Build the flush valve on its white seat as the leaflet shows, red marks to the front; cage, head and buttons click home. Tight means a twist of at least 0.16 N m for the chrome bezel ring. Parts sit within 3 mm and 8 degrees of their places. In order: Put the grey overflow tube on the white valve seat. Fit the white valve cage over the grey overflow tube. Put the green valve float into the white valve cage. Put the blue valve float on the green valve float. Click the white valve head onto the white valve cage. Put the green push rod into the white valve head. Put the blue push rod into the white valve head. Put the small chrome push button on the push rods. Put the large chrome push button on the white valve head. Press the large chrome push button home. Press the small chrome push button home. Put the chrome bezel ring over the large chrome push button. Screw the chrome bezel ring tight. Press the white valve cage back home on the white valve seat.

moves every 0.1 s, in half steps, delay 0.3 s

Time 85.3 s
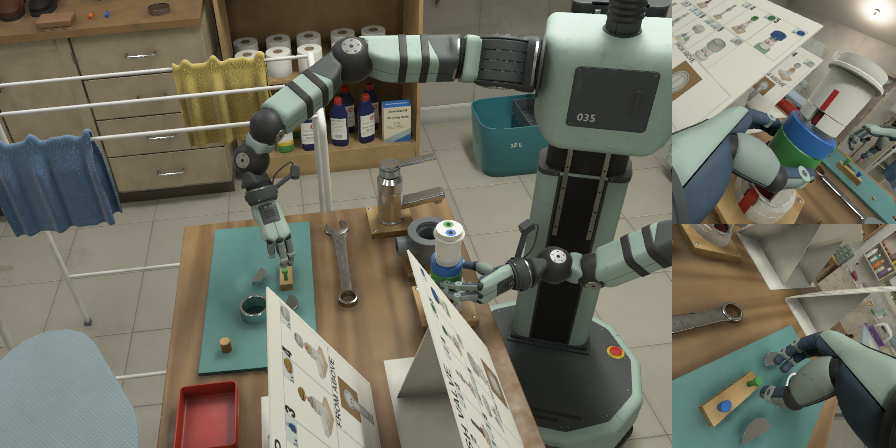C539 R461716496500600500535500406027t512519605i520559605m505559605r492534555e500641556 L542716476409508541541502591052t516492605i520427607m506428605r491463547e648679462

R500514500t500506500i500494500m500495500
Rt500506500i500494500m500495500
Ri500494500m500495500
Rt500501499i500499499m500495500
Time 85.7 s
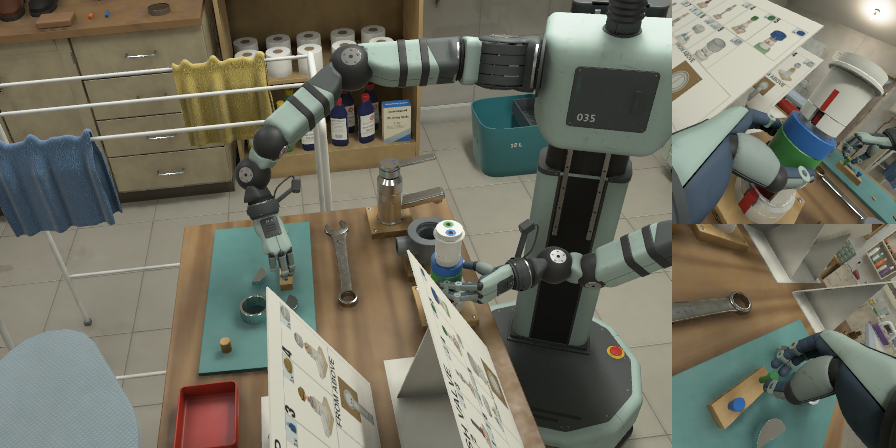C539 R461724495501600500535500406013t512527605i520552606m505553605r492534555e500644554 L542716476409508541541501591052t516492605i520427607m506428605r491463547e648679462

Rt501503499i499498499m500498500
Rt501510497i499495498m500499498
Rt501514496i499493498m500497498r500500498
hold
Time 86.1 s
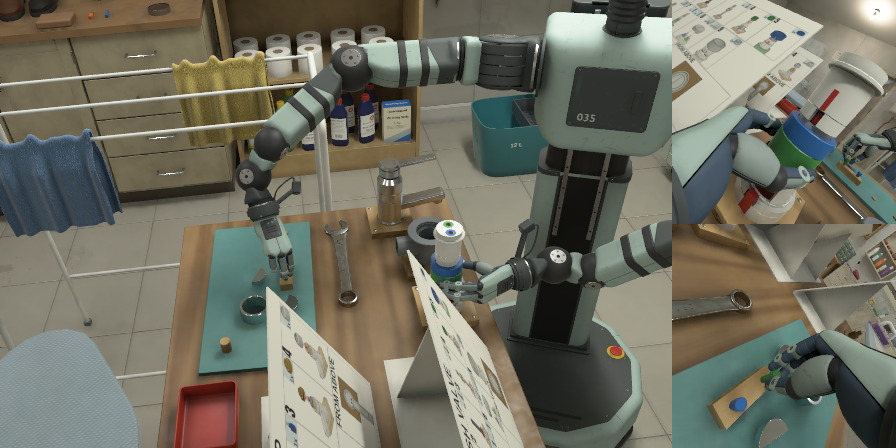C539 R461724495500600500535500406006t512530606i521548607m505548606r492534555e500644554 L542716476409508541541502591052t516492605i520427607m506428605r491463547e648679462

Rt502511497i498493498m500496498r500500498
Rr500500498
R500494500r500500498
R500486500
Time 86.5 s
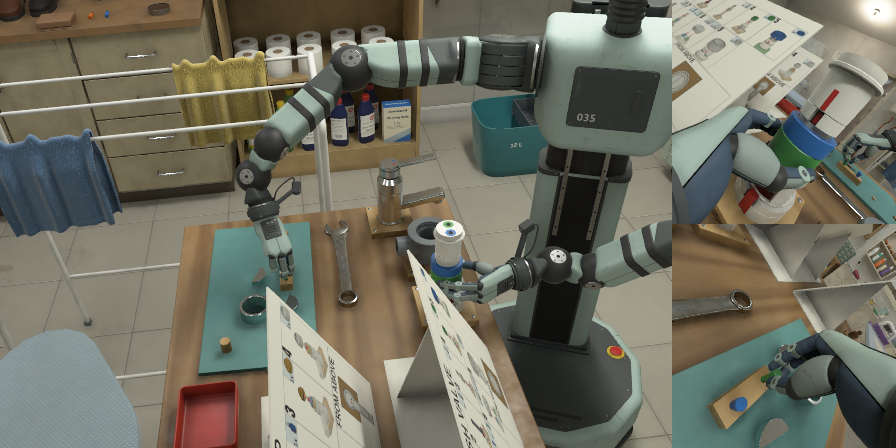C539 R461725495500600500535500406004t511532605i521548606m505548606r492534554e500644554 L542716476409508541541501591052t516492605i520427607m506428605r491463547e648679462

R500468500r500500498
R500446500
R508428497t503511496i498492497m500495498r500500498
R521420495500496500500t503512496r500500498e501480516
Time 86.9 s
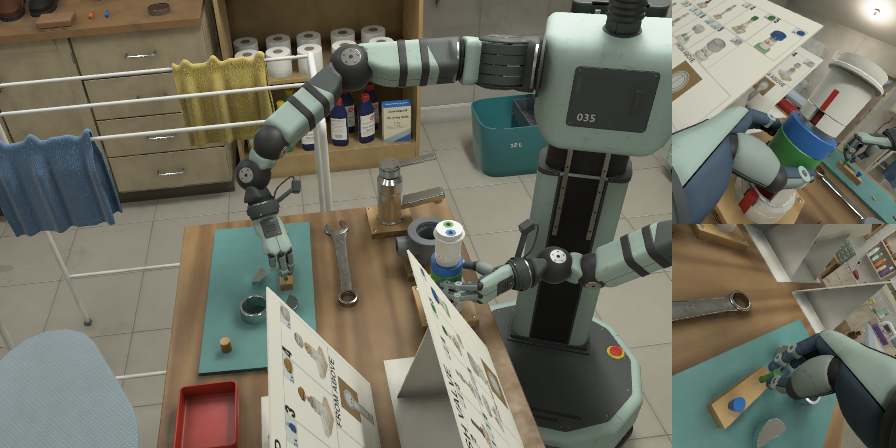C539 R461723495500600500535500406004t511531605i520548606m505548605r492534551e500644554 L542716476409508541541501591052t516492605i520427607m506428605r491463547e648679462

R543424492501490502500t503513496
R570436488503486501500t503514495i498492497m500494497r500501498
R587446481502482499500
R594452481502482499500
